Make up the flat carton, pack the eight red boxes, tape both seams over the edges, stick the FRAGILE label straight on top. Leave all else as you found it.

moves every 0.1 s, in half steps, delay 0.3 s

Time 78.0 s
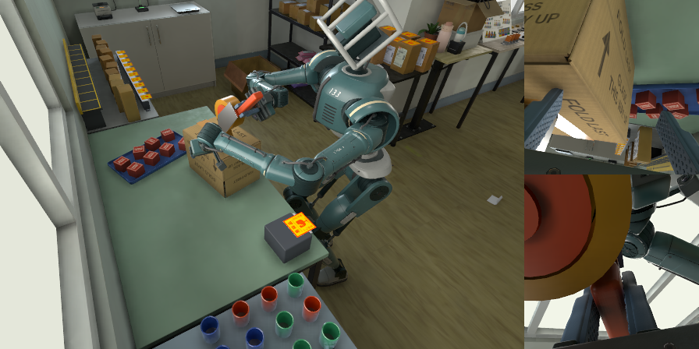C541 R484628469436485425549567445022e495654579 L453670470479576562406502466092e531641407

R539518451503500501500
R533516458503500501500e508502447
R530518460503500501500e508498452
R529520462505500502500
R518528476506500504500
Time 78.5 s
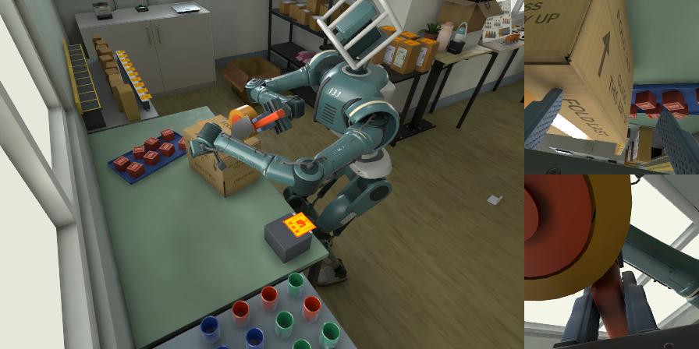C541 R499632453437487423544576451022e496654557 L453670470479576562406502466092e531641407

R505526491509500509500
R497518499508500507500
hold
hold
hold
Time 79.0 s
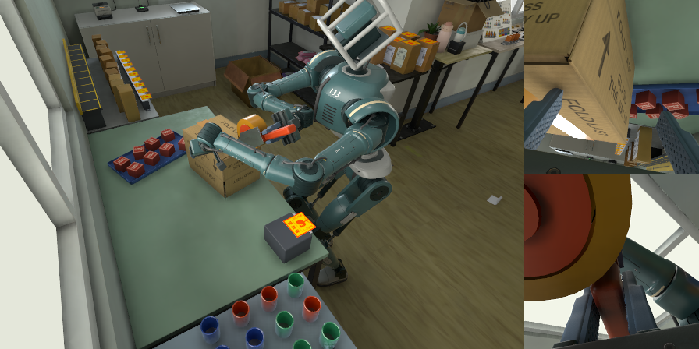C541 R505637447438488423541579455022e498655551 L453670470479576562406502466092e531641407

R489508505
R486520509
R488526508
R493528503
R495526503e499502507
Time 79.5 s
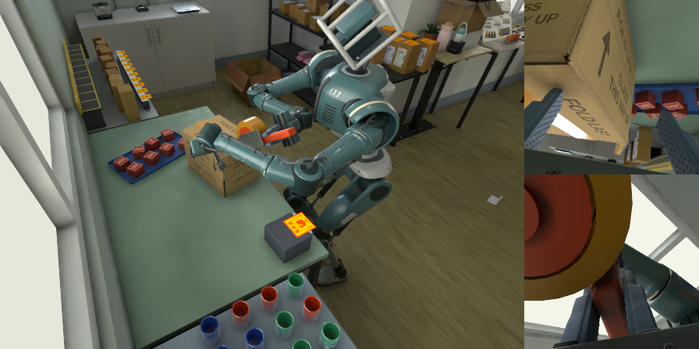C541 R504640448438489422541579455022e498657553 L453670470479576562406502466092e531641407

R491522504504502505500e499500507
R482502513496502497500e497502517
R472482524489502490500e494504529
R465468534482502486500e495506536
R462468538482502484500e495506537
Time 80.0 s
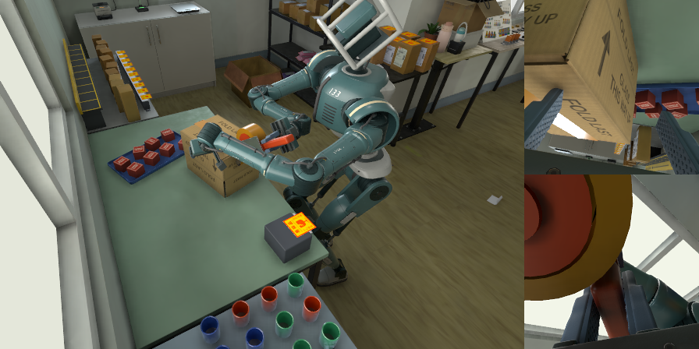C541 R503646449438488423544577453022e498660555 L453670470479576562406502466092e531641407

R463472535485502487500e496504535
R470480530489502492500e498500528
R476488520495504498500
hold
hold
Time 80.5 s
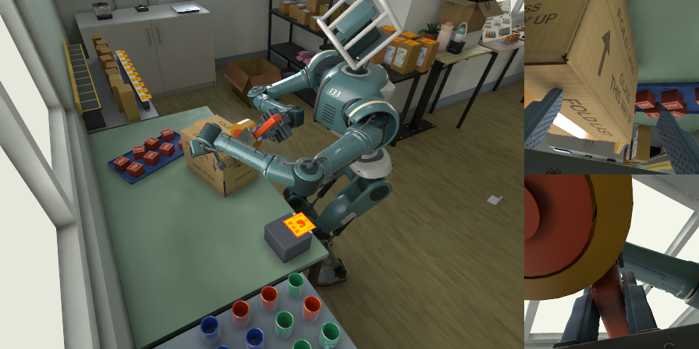C541 R496638457436485424556558441022e498664563 L452670470478576562406502465091e531641407

hold
R511472481 L500522496
R531440463 L499518494
R532412469505500502500e492440440 L499512494
R511404495506498499500e487432473 L499508494
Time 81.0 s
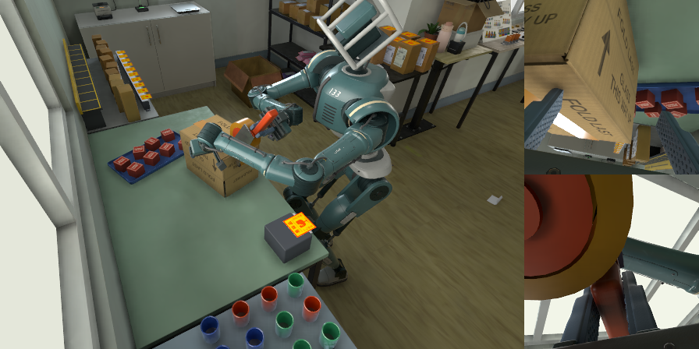C541 R496638457435485426557556439022e498664564 L452670471479576562406502465092e531641407

R490412531513494494500e480430518 L497502499
R480434560521490488500e478436557 L497498499
R479452583527488487500e479442587 L497494499
R485466595529488486500e486446602 L497490499
R494480605530486484500 L499488498
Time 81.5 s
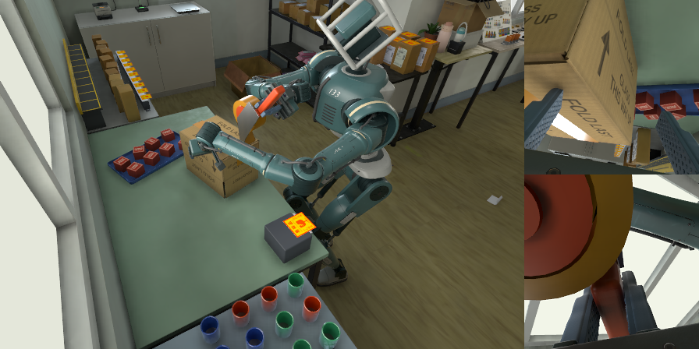C541 R499616457436493423559560446022e496650555 L452670469479577560406501466092e531640407

R502494607530486484500 L499488498
R505508610531486486500 L499488498
R506518608531488486500 L497488499
R506528608530488484500 L497488499
R504538608530488484500 L499490498
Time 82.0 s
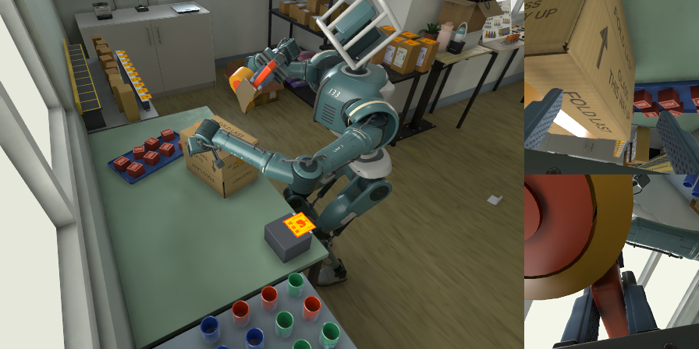C541 R497610488449527418574561474022e494636588 L452667469479577560406500466092e530638408

R501546606530488484500 L499490498
R497554603531488486500 L499488498
R491560599531490486500 L500488500
R484566598530490484500 L500488500
R477572592528490485500 L500488500
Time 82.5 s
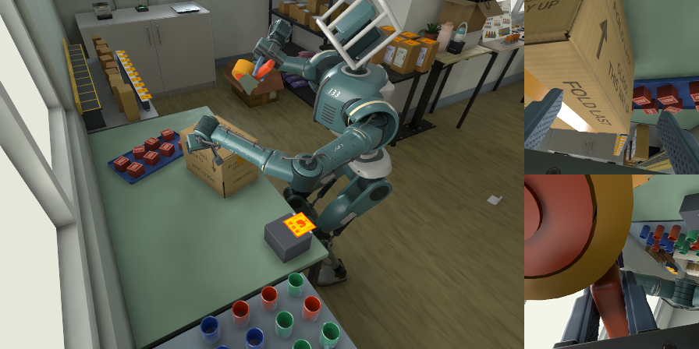C541 R498619514463552423584555496022e502638609 L451664468479577560406500466092e530637408

R470578587528492485500 L500490500
R465578581529494486500 L500490500
R460578574527494487500 L500490500e502488499
R452580567527494487500 L502488499
R446580559526494490500 L502488499
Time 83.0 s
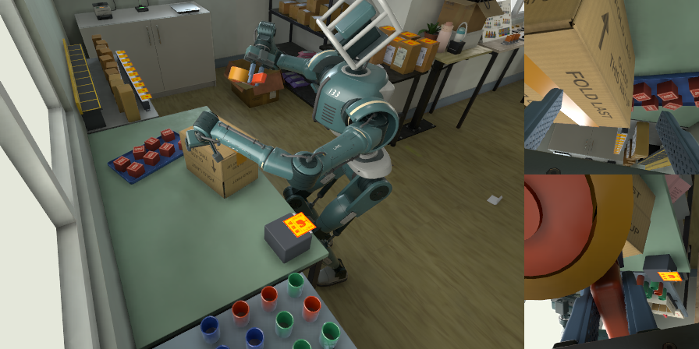C541 R492638539479574437590540517022e516646628 L451661468478577560406500466092e530636408

R439580553524494491500 L500490500
R432578547523496492500 L500490500
R428576540523498492500 L500488500
R425572533521498492500 L500488500
R421570528521498492500 L500488500
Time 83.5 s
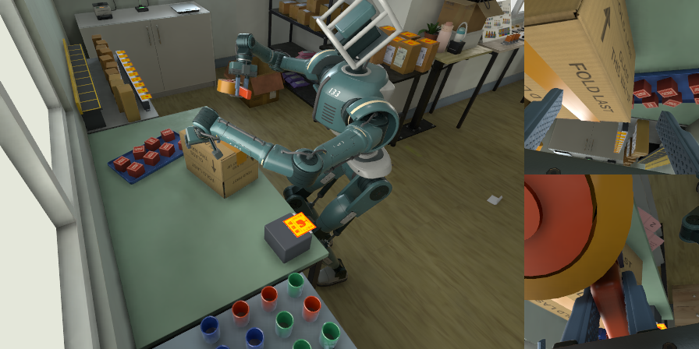C541 R475662557493589455592523531022e521651630 L451658468479577560406500466092e530633408

R416570524519498493500 L502488499
R415566518518498496500 L502490499
R412564515518498496500 L500488500
R409560509518498496500 L501488502
R412560506516498497500 L501488502
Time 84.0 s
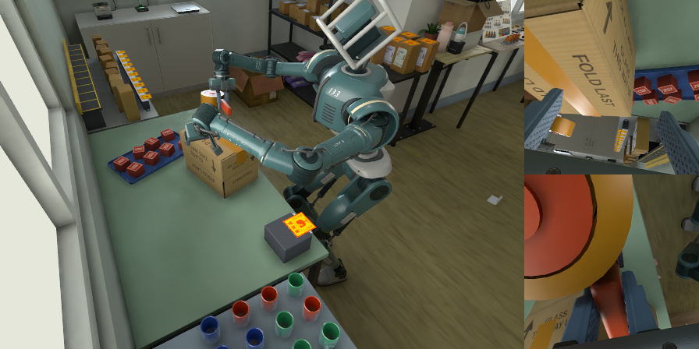C541 R456680564502595469593510537022e514654622 L451655468479577560406500466092e529632409

R427568505514498498500 L502488499
R444572504511500499500 L502490499
R470544501508500503500 L500494500
R488510499
hold
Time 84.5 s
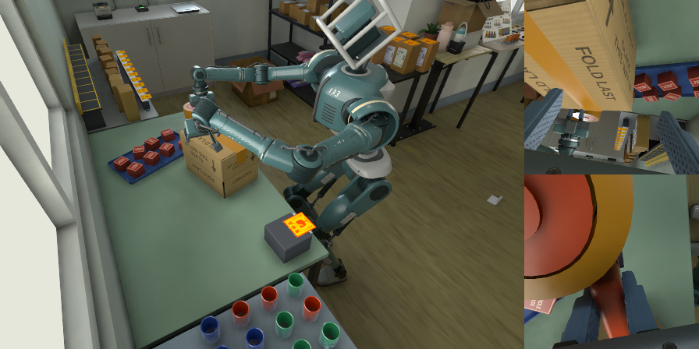C541 R435699566509598480592500540022e501654603 L451651468478577560406500466092e529631409

hold
hold
hold
R498526501
R498556501
R500562500503502501500
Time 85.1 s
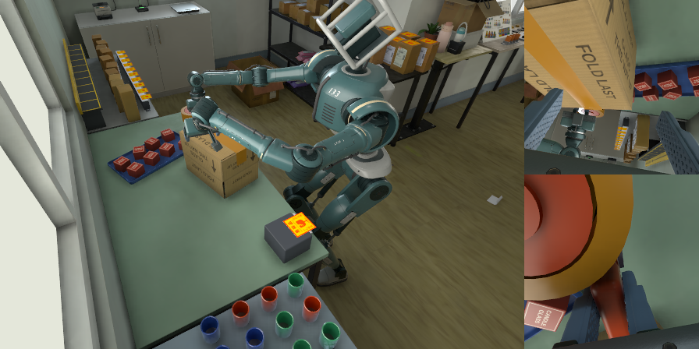C541 R432703566508598482592500540022e499655598 L451651468479577560406500466092e529631409

R499548498
R500534500
R498520501
R498508501
hold
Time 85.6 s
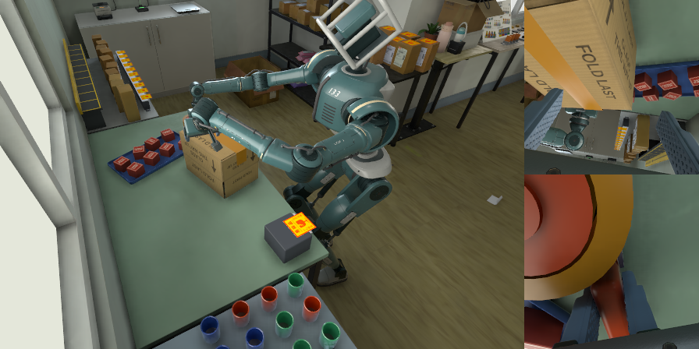C541 R432717566508598482592500539022e500660595 L451651468479577560406500466092e529631409

hold
R500502500497498499528
hold
hold
hold
hold
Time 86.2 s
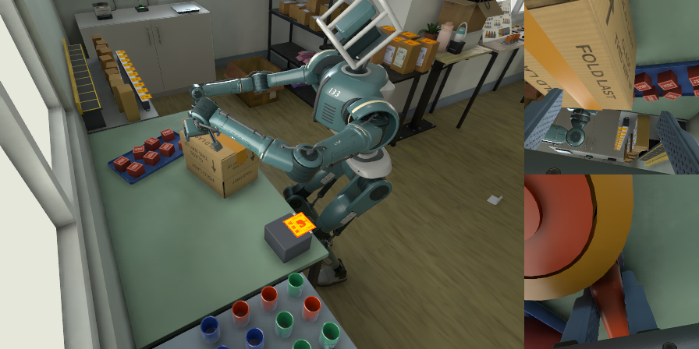C541 R432718566507598484592500539025e500660594 L451651468479577560406500466092e529631409

hold
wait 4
R503500501
hold
hold
hold
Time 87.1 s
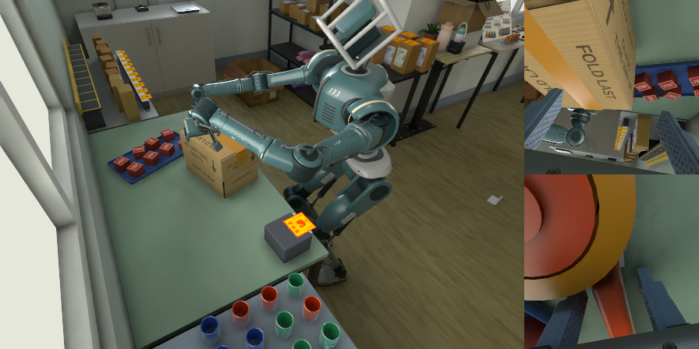C541 R432718566508598483592500540050e500660594 L451651468479577560406500466092e529631409

R498456505498502501520
R499414512493502499500
R510406511482504495500
R523424502472508493500e512484545
R535434499467510491500
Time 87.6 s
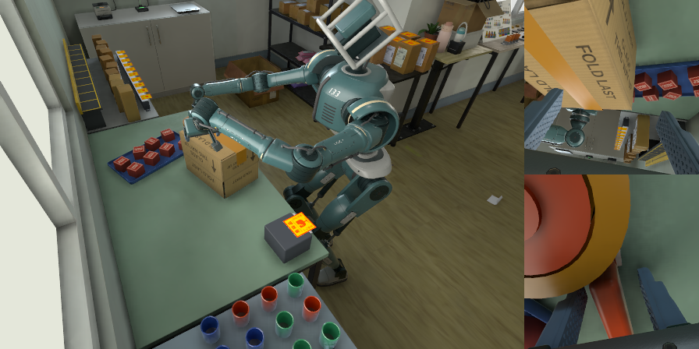C541 R432715567507598482592500539055e500660596 L451651468479577560406500466092e529631409

R541438498464510490500
R547444496463508491500
R548450495463508493500
R550456494464510490500
R548462495465508492500
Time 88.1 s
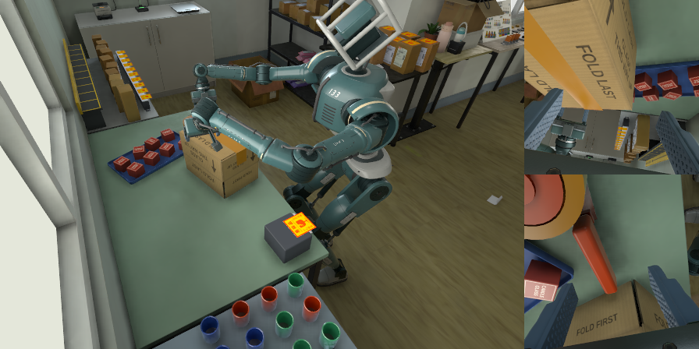C541 R440691568512588455595503531070e506657611 L451651468479577560406500466092e529631410

R530478497478504495500
R510492498
hold
hold
hold
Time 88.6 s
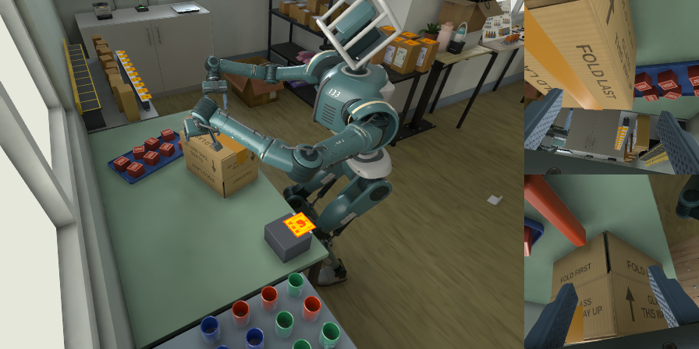C541 R451682567513573433597505524070e514661620 L451651469479577560406500466092e529631410

hold
B500499501
B500497505
B501493509
B501488514
B501484519
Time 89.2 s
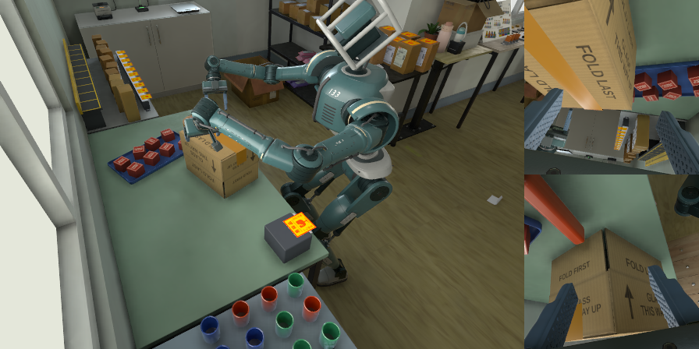C541 R451682567514573433597505525070e513661620 L451651468478577560406500466092e529631410

L501500502 B501481524
B502478528
B502475531
B503472534
B503469538
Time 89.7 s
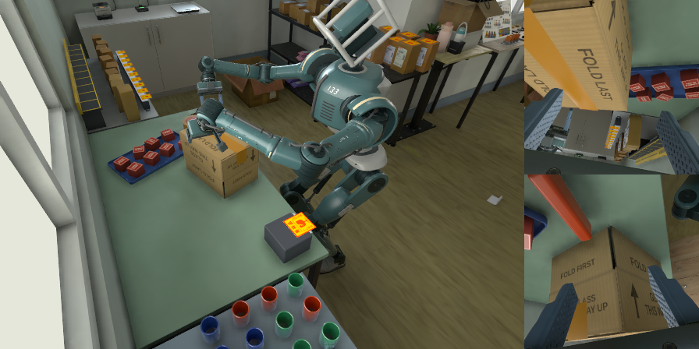C541 R446682564518573434595505531070e506661622 L453651466474577558409500460092e534631413

B503467540
B503465543
B504464544
B504464546
B504463546
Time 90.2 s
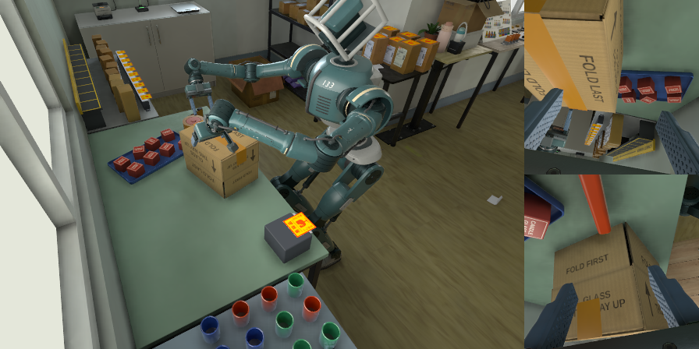C541 R435682559529573438589505546070e484661625 L458651463465577553416500446092e547631424

R500500500 B504462546
B504462546
B504464546
B503465545
B503466542
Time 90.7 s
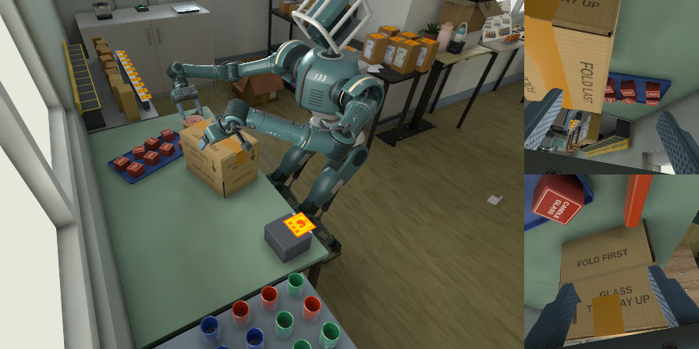C541 R424682551538573443580505560070e465661624 L462651460457577547426500433092e556631434

B503467540
B503470537
B503473534
B502476530
B502478526
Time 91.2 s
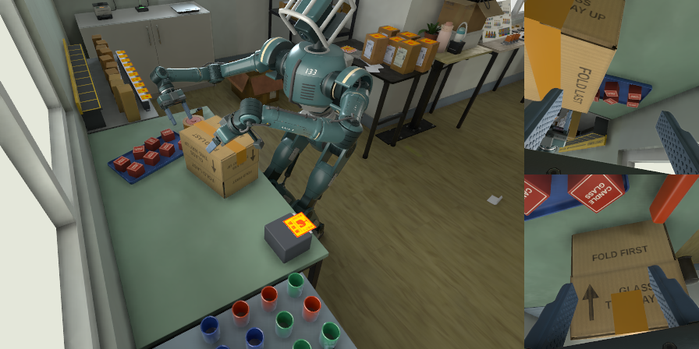C541 R415682541547573450569505572070e443661620 L468651458450577539438500422092e564631448

B501482522
B501486518
B501490513
B501493508
hold
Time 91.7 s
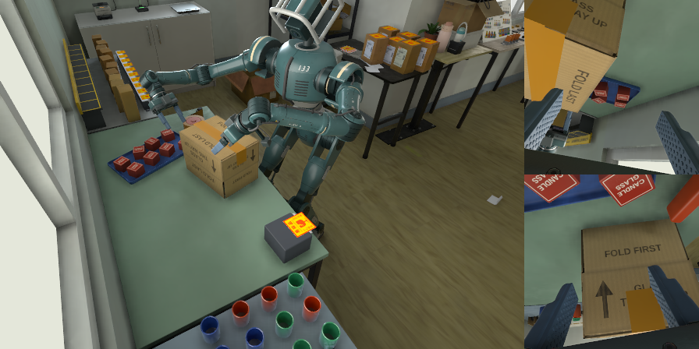C541 R411682534552573455561505579070e428661615 L472651457446577534447500415092e569631459

hold
hold
hold
hold
R514500502493502490500 L525526506509504509478
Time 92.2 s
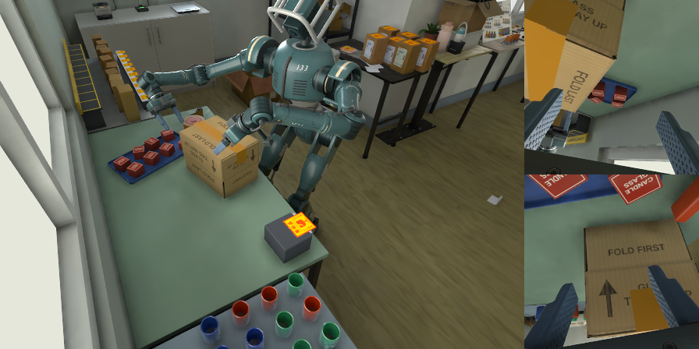C541 R410682533553573456560505580070e426661614 L472651457446577533448500415092e569631460

R531500505484502481500 L552552511520508519500
R536498505481504478500 L563560508524508524500
R531496505483504477500 L565554507523508525500
R527494505483504477500 L561550507522510523500
R523492502483504477500 L556548507520510524500
R521492501483504477500 L546544509519510526500e556544516
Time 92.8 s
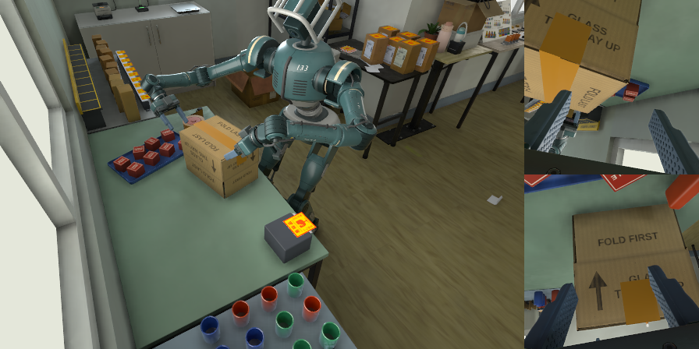C541 R416682534561560448563505578070e428667621 L483661459438564545443503418070e587645459

R520492500483504477500 L536542512519510526500e540536514
R517494499484506476500 L523540516518510525500e520542515
R517500494484506476500 L511540519517510523500e505546515
R522516485487504482500 L493546528514508520500e488546512
R525528477492504488500 L479548530509506515500e481540511
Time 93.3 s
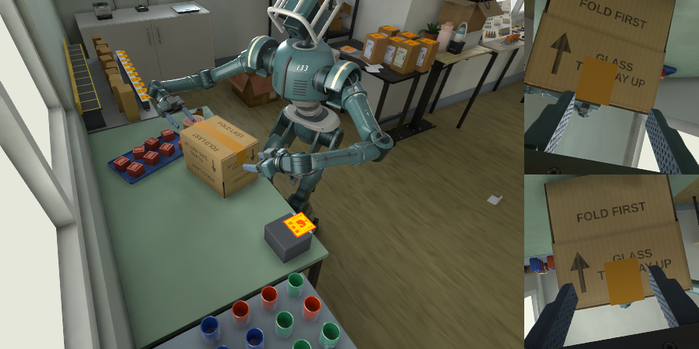C541 R422680535569539438566503575070e431672625 L495672462430541559436503423070e599655462

R515520484 L483530521
R506506495499500498500 L494510507503502501500
R500500500
L500502500500500500500
hold
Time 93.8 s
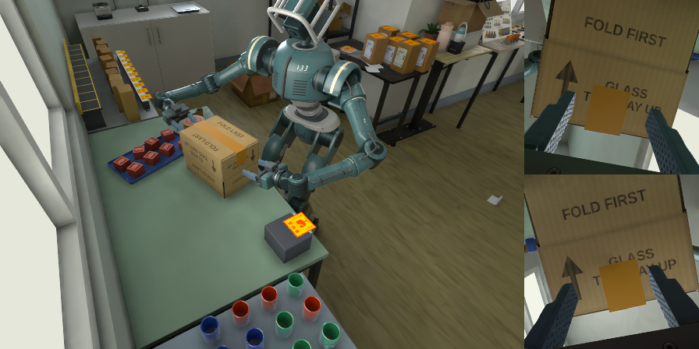C541 R427683531570523433569500572070e436679626 L493683468429523567431500428070e598666466

R503502496 L499500503
R511510481500498500500 L485510516500496500500
R522520467498496501500 L472520531499494498500
R528522465 L468520535
R529518469500498500500 L469516532
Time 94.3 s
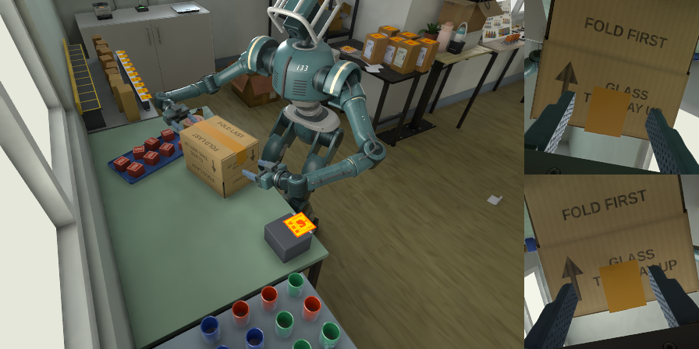C541 R427684531570523433569500572070e436679626 L493684468430522567431500428070e597666466

R526512475 L475510527
R519504480e500500496 L480504518
R515500491e498498501 L485500511
hold
R519502493
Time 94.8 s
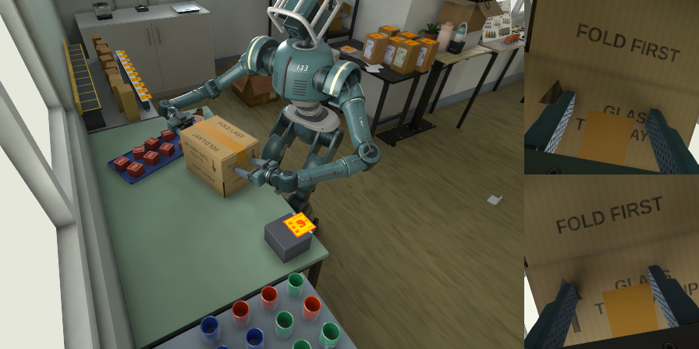C541 R433688523572522434568500573070e437683620 L485688476428523566433500426070e594669467

hold
R517500494
R515492495 L490492507
R515480495501494497500 L491480504502494499500
R515464491510494489500 L491462500511494490500
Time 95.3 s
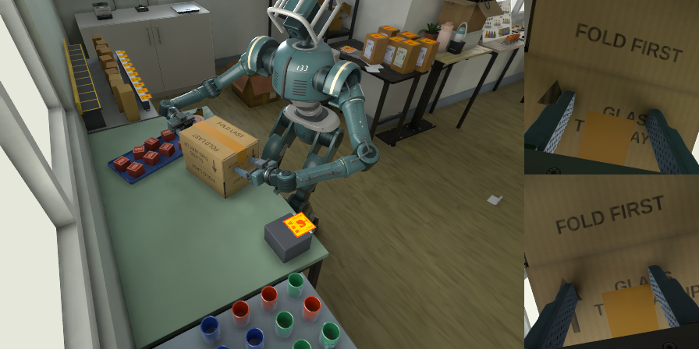C541 R433688522570523432569500572071e437682621 L485688476429523567431500427070e593670467

R515456484521492479500 L495452498522492481500e499472487
R515460480528490474500 L496458495527492477500e499472489
R515468480527490472500 L496468495528492476500
R517476481524492471500 L496476495531492477500e497500499
R517478481524492471500 L496480497531490477500e499508503
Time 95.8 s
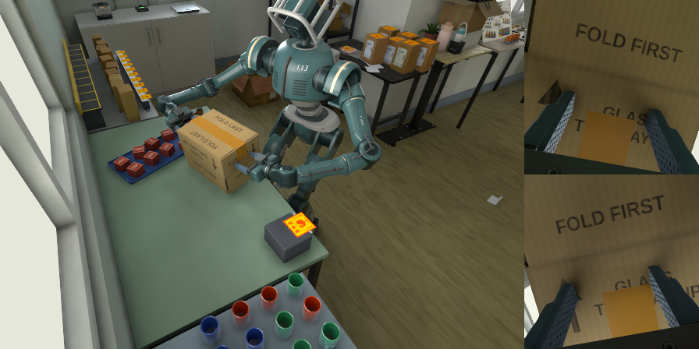C541 R433681521573522436568485572071e435679619 L486680476430523568433515427070e593666465

R517482481526492470500 L496484497531490477500e498512505
R517484481526492470500 L496488497531492477500e498512505
R517490481524494471500 L496494497531490477500e499518507
R517492479524494471500 L496496497531490477500
R517496481524494471500 L496500497531490477500e502520510
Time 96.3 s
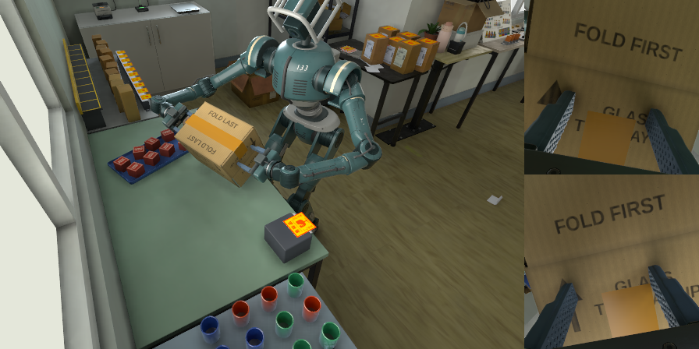C541 R434675516580517443557448564070e432675608 L488674473432516571444551435070e593666465

R517498481524496471500 L496506497531488477500
R517500481524496471500 L499508498531488477500e509526514
R517500481523496469500 L499508498529488477500e509524514
R517500481523498469500 L499510498531488477500e509524515
R517500481524500471500 L499510498531488477500e512518512
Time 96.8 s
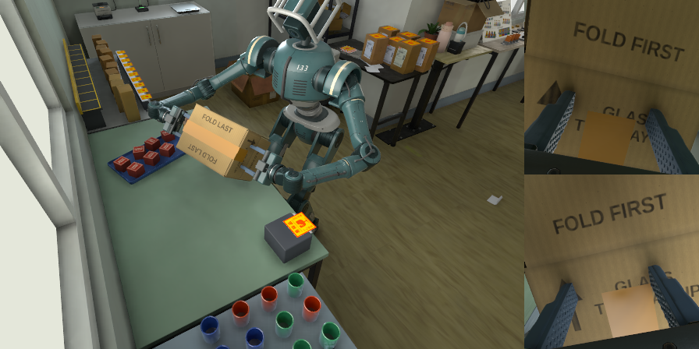C541 R435675512584511447540422547070e432674602 L490674471429508570461578451070e594672468

R517500481524500471500 L500512500531488477500e516514510
R517500481523500474500 L500510500529488477500e515516513
R517498483518498478500 L499510503522492481500e511512510
R516498488513498481500 L497510504517494483500
R515498489512500483500 L495510504515494484500e509506505
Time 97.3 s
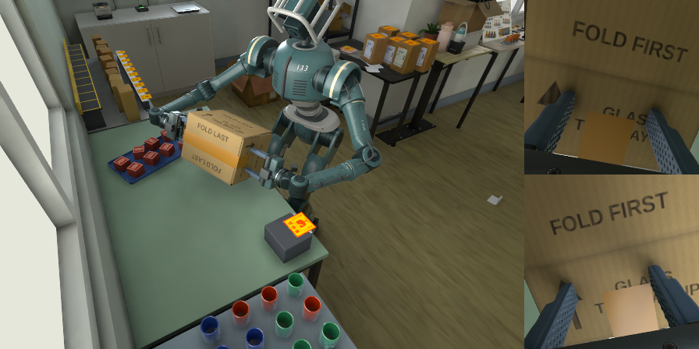C541 R436677509584505446522406526070e433675600 L491676469424501564479594473070e597676471

R515498489510500484500 L496508506515494484500e507512510
R515496489510500484500 L498508505513494485500
R514496487510500484500 L498510505513494485500
R514496487510500484500 L498510505514496487500
R514496487510500484500 L498510505514496487500e506504504
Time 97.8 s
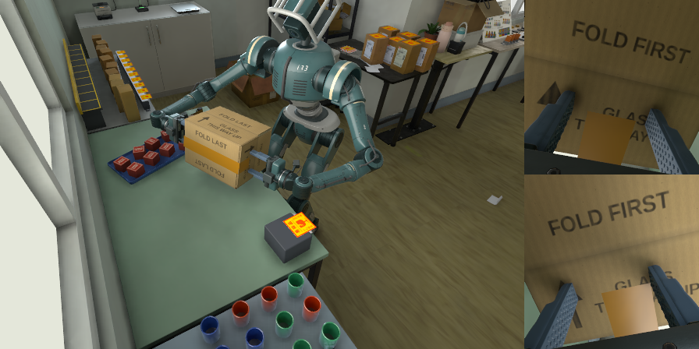C541 R436679507583503444510401510070e433675599 L492677468419499559491599489070e600679474

R514496487510500484500 L498510505513496485500e506508508
R514496487511502486500 L498510505513496485500e507504506
R514496487513502485500 L499508507513496485500e510498502
R512498488512502483500 L499510507515494484500e513494500
R512496488512504483500 L498510505513494485500
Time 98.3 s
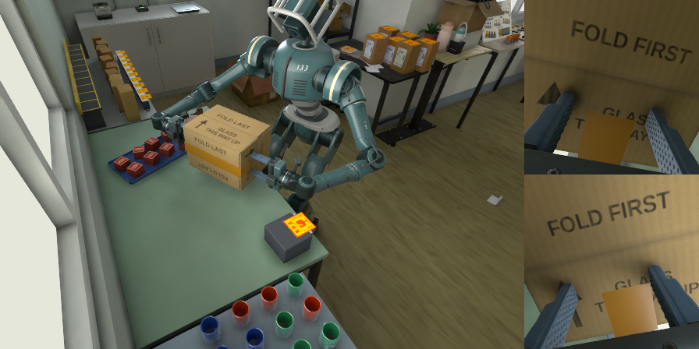C541 R437680505582503443499400494070e434675599 L494678467416498554501600505070e604681476

R512498488513504485500 L498510505513496485500
R512498488513502485500 L499510507513496485500
R511498486513502485500 L499512507515496484500e510500502
R513500485518504483500 L503514505519494480500e513502505
R515500484526504479500 L504514505524492476500e519492502
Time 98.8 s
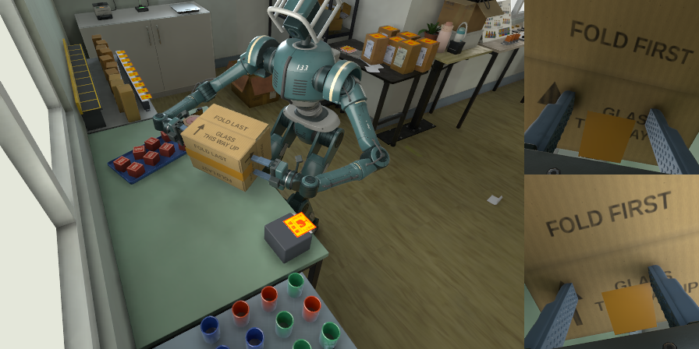C541 R438681504581504441489403479070e434675599 L495679466413499549511597521070e608679476

R517502483530504479500 L504514505528492474500
R514504482530506479500 L505514506528492474500
R514504482530506479500e495492498 L505516506528494474500
R514502482532504478500 L505516506529494473500
R516502482532504478500 L505514506529496473500
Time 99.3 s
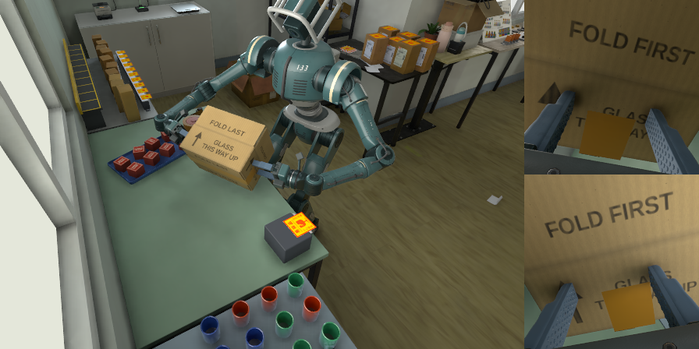C541 R439683502580508440477413457070e433675599 L497682465410504543523587542070e612678477

R516504482531504481500 L506514508528496474500e509486496
R516506482531502481500 L506514508528496474500e507490497
R516508482533502480500 L507518510530498475500e506486493
R516510482533502480500 L507520510530500475500
R517514483533502480500 L505520511529500477500
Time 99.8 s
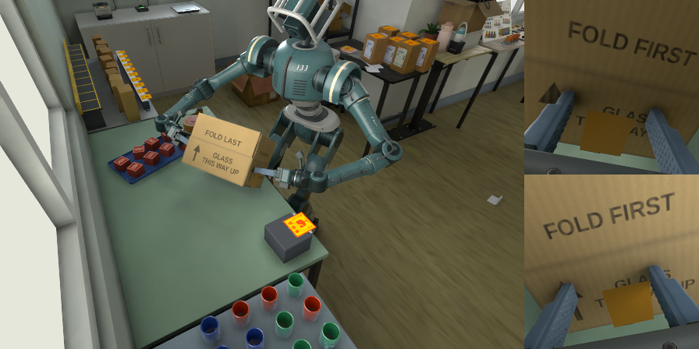C541 R441687499581516443463438431070e432671596 L501685464408513537536562569070e618673477

R517516483534502482500 L505524511531500477500
R516520482534500482500 L505528511531502477500
R516522482531500481500 L505528511532502478500
R516526482531502481500 L505530511533502480500
R516528482534502482500 L506532513533504480500
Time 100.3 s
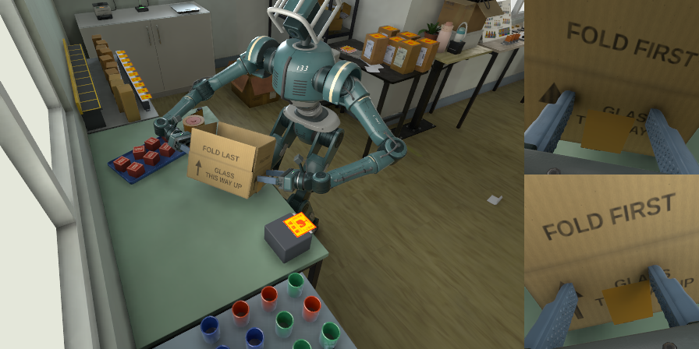C541 R443691497584521449458466416070e432669591 L503690464409520537541534584070e620670476

R516530482532500483500 L503532512530504484500
R513532485519502489500 L499532512520504491500
R510528489 L495528513e486526507
R507522492 L493522514e486524509
R507514490500504500500 L492514515499506498500e487514501
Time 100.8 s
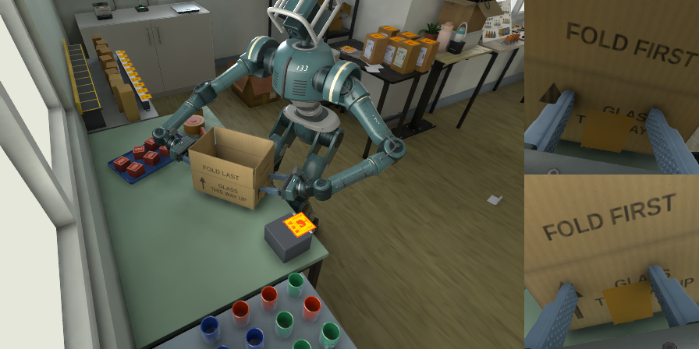C541 R445700495588523459458499409070e438668577 L506700463411523540541501591070e619670476

R494506496503504507500 L483506519497506493500
R483506501507504514500 L472502524494508487500
R488506497 L477502522496506491500
L488502517500506496500
R507506490501504502500
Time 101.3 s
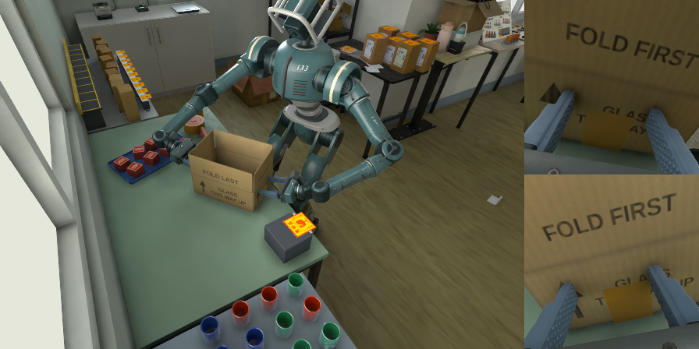C541 R442703496587528459457500410070e437667577 L504703464412528539541501591070e617671475

hold
hold
hold
R482500504506502513500 L469502519493502486500
R459500517513502527500e475468518 L447502529485502474500
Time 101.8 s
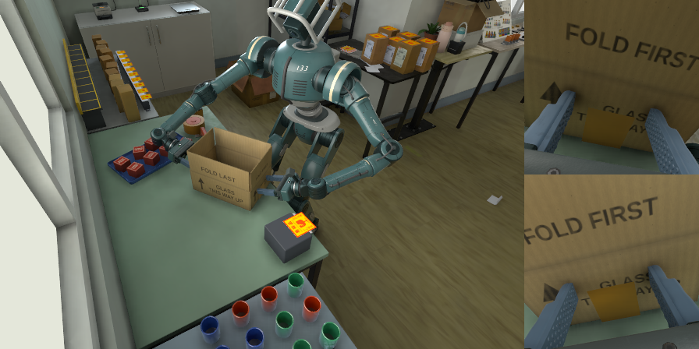C541 R441703496586530459457500410070e437667577 L503703465414530541543500590070e616671475

R459498517513500527500e477464517 L447496529486500475500
R475498512508500518500 L461496520489500481500
R490500502504500509500 L477498513495500489500
L486498509
hold
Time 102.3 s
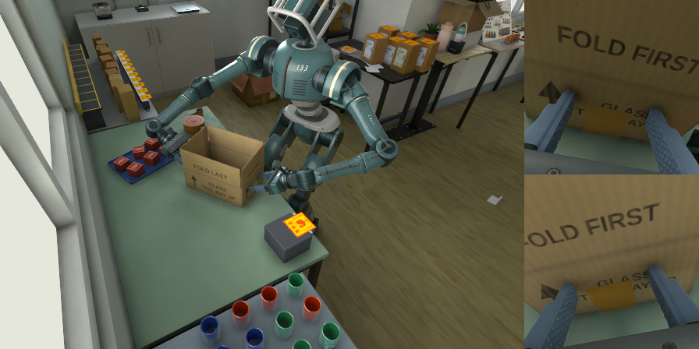C541 R433703500579547461456500410070e433662580 L496703469420547538544500590070e611667470

hold
R486470507 L506494499
R465442519500500500530 L518490492
R459428526498496505500 L525482486
R473428523495488509500 L520472491
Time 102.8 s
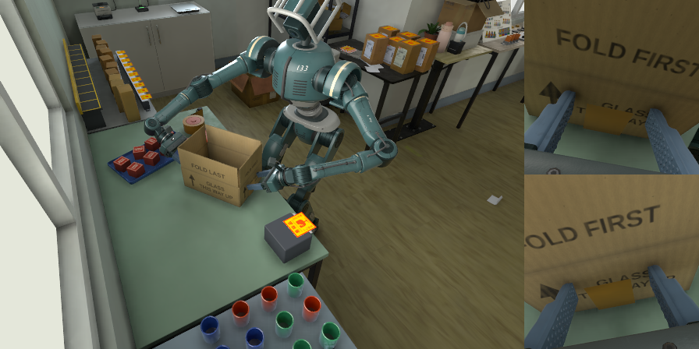C541 R430701501578550462457499410070e432659580 L495703470422550538544500590070e609666469

R483436526491480513500 L514466491
R489444527488476517500 L514464491
R492450530487474519500 L513464494
R495452531487474519500 L511464495
R496456533487474519500e487466524 L508464494
